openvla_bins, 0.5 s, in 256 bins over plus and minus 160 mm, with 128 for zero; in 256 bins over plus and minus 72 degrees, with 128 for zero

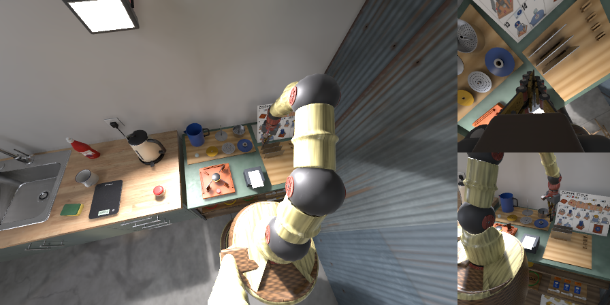R 248 -74 1037, 1 49 87, 90 37 -22, 3. Base. Camera 1899, 0 -50 -87

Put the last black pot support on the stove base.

46 154 109 128 110 95 0 128 128 128
